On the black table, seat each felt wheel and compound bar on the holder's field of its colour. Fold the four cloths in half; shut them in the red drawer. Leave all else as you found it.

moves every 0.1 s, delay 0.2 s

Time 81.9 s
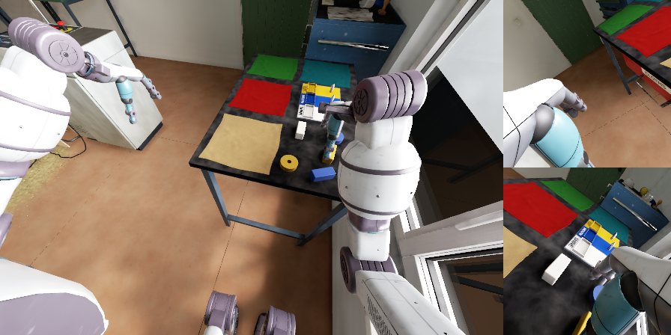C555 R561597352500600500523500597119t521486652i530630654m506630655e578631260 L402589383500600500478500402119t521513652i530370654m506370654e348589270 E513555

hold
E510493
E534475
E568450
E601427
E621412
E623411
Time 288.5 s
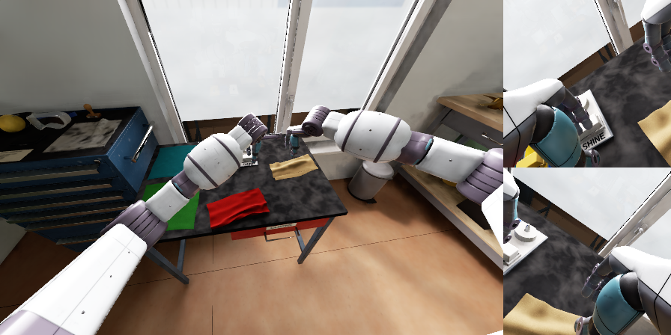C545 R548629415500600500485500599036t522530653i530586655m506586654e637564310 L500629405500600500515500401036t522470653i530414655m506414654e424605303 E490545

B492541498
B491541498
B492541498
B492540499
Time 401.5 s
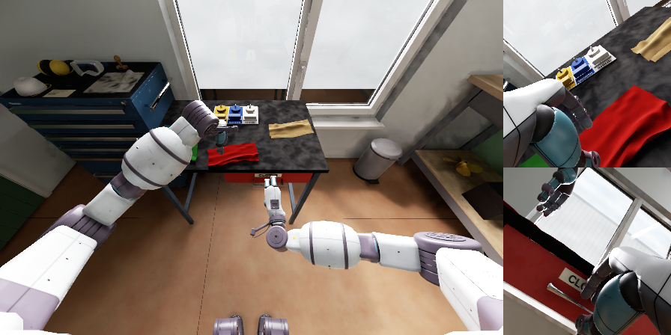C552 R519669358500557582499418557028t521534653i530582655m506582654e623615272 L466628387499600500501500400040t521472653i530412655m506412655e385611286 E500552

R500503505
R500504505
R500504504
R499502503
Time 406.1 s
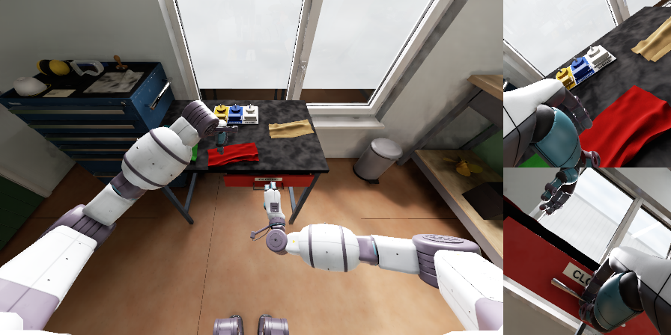C552 R519672355500557582499418557000t522551652i529566653m506563653e622616271 L466628387499600500501500400040t521472653i530412655m506412655e385611286 E500552

R500498480
R500498480
R500498480
R500498480
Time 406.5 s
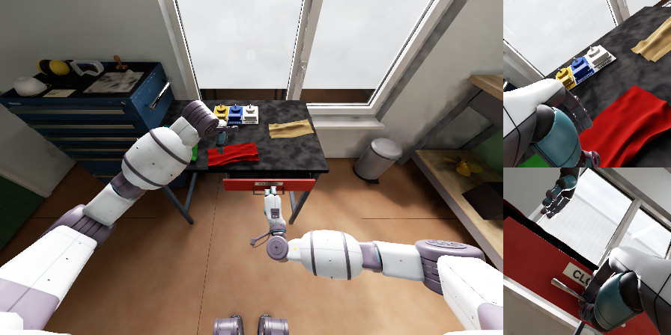C552 R519672349500557582499418557000t522551652i529566653m506563653e623617267 L466628387499600500501500400040t521472653i530412655m506412655e385611286 E500552

R500498480
R500498480
R500498480
R500498480
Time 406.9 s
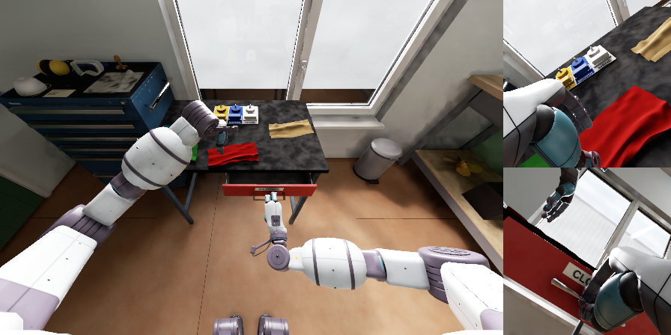C552 R519672341500557582499418557000t522551652i529566653m506563653e624618263 L466628387499600500501500400040t521472653i530412655m506412655e385611286 E500552

R500498480
R500498479
R500498479
R500498480
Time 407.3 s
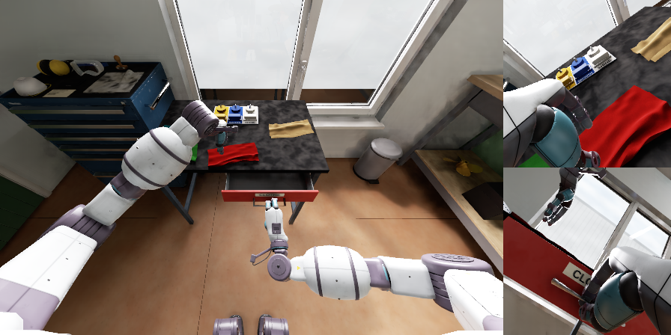C552 R519672334500557582499418557000t522551652i529566653m506563653e625620260 L466628387499600500501500400040t521472653i530412655m506412655e385611286 E500552

R500498480
R500498480
R500498480
R500498481
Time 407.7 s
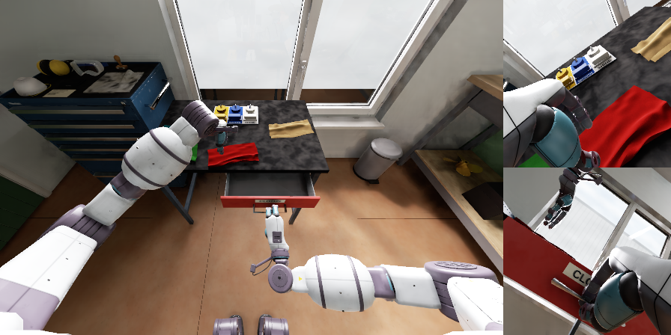C552 R519672326500557582499418557000t522551652i529566653m506563653e626621255 L466628387499600500501500400040t521472653i530412655m506412655e385611286 E500552

R500498482
R500498485
R500498488
R500498491
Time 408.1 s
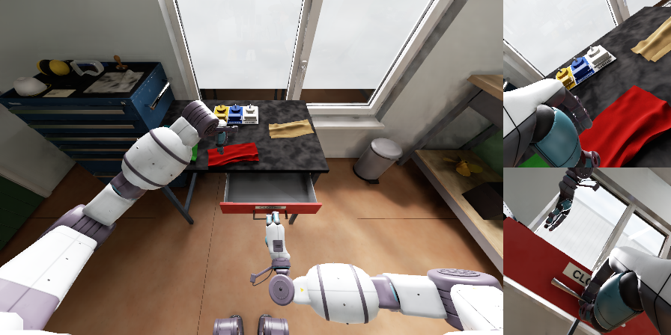C552 R519672319500557582499418557000t522551652i529565653m506563653e627622252 L466628387499600500501500400040t521472653i530412655m506412655e385611286 E500552

hold
R500498497
hold
hold
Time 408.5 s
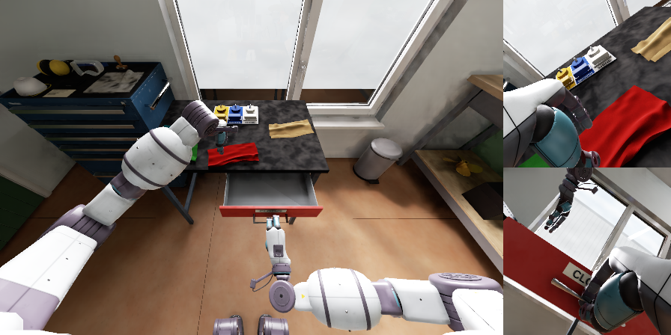C552 R519672316500557582499418557000t522551652i529565653m506563653e627622250 L466628387499600500501500400040t521472653i530412655m506412655e385611286 E500552

R500498498
R500498496
R500498494
R500498493
R500498492
R500498492
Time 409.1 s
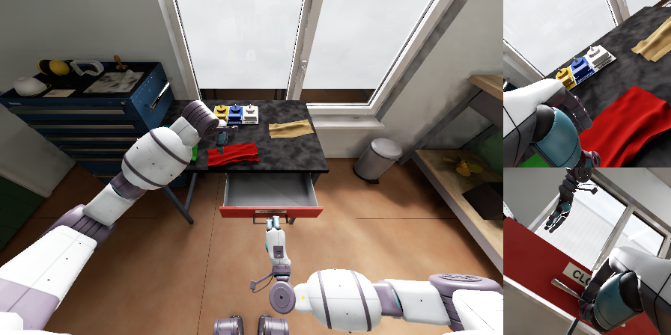C552 R519672315500557582499418557000t522551652i529565653m506563653e627622249 L466628387499600500501500400040t521472653i530412655m506412655e385611286 E500552

R500498492
R500498492
R500498492
R500498492
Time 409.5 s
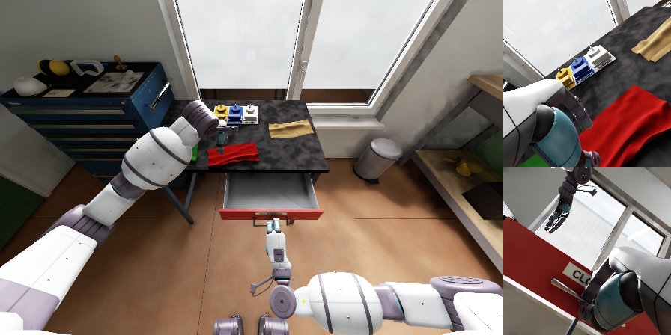C552 R519672312500557582500418557000t522551652i529565653m506563653e627623248 L466628387499600500501500400040t521472653i530412655m506412655e385611286 E500552

R500498492
R500498492e500500500
R500498493
R500498493
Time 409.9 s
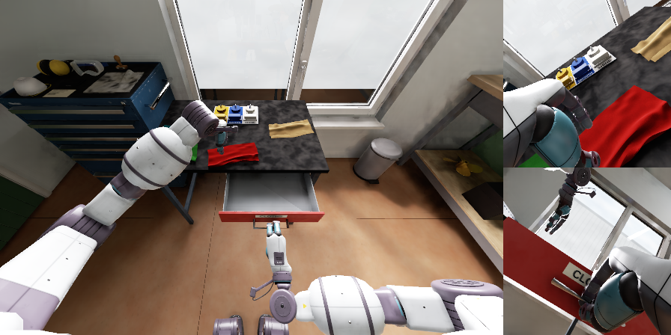C552 R519672310500557582500418557000t522551652i529565653m506563653e628623247 L466628387499600500501500400040t521472653i530412655m506412655e385611286 E500552

R500498493
R500498492
R500498492
R500498492
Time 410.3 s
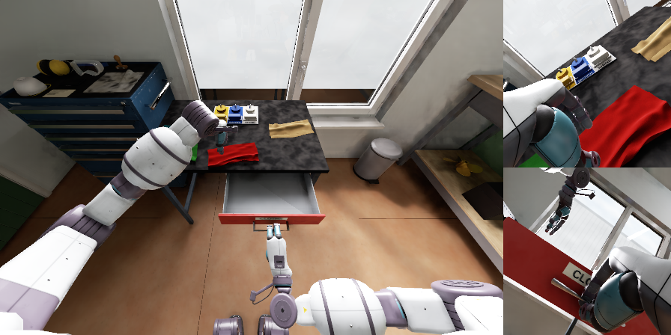C552 R519672307500557582500418557000t522551652i529565653m506563653e628623246 L466628387499600500501500400040t521472653i530412655m506412655e385611286 E500552

R500498492
R500498492
R500498492
R500498492
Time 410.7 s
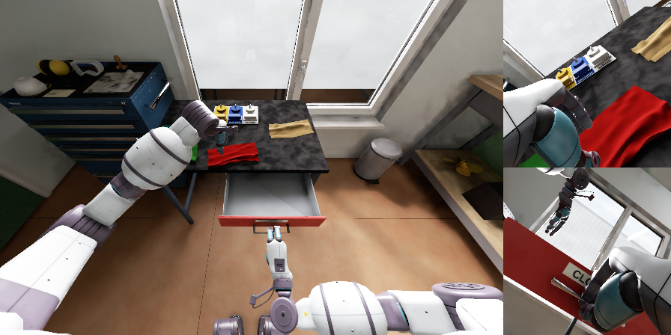C552 R519672305500557582500418557000t522551652i529565653m506563653e628623245 L466628387499600500501500400040t521472653i530412655m506412655e385611286 E500552

R500498492
R500498492
R500498492
R500498492
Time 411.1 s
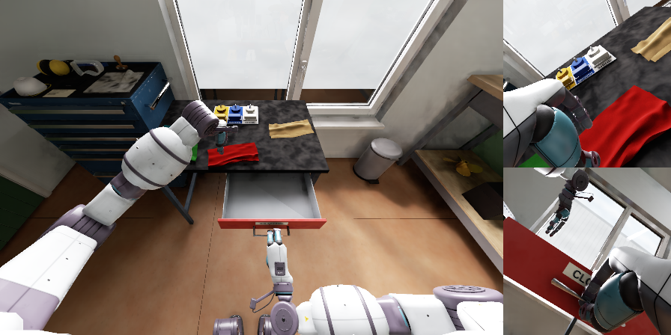C552 R519672302500557582500418557000t522551652i529565653m506563653e628624243 L466628387499600500501500400040t521472653i530412655m506412655e385611286 E500552

R500498492e500500500
R500498492
R499498492
R500498492
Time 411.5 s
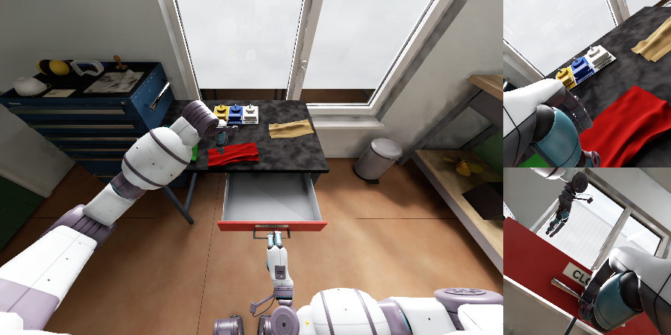C552 R519672300500557582500418557000t522551652i529565653m506563653e628624243 L466628387499600500501500400040t521472653i530412655m506412655e385611286 E500552

R500498492
R500498492
R500498492
R500498492
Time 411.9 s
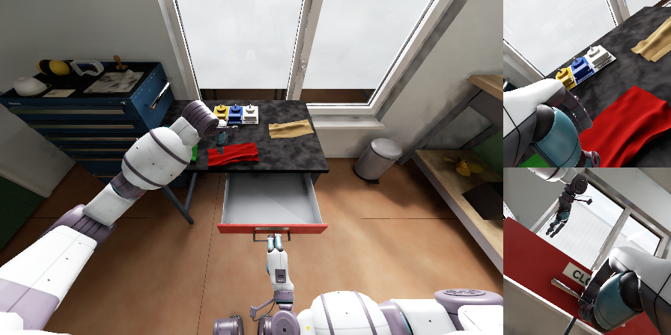C552 R519672297500557582500418557000t522551652i529565653m506563653e628624242 L466628387499600500501500400040t521472653i530412655m506412655e385611286 E500552

R500498492
R500498492
R500498492
R500498492
